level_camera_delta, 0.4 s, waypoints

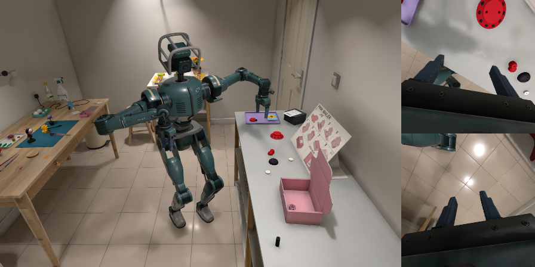R -215 732 1166, -1 100 0, 77 0 -64, 45. L 373 754 1573, -1 100 0, 37 0 -93, 90. Base. Camera 935, -3 49 87, 100 5 0

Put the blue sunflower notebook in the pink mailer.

R500500500500500500500 L500500499500500500500 B420526577
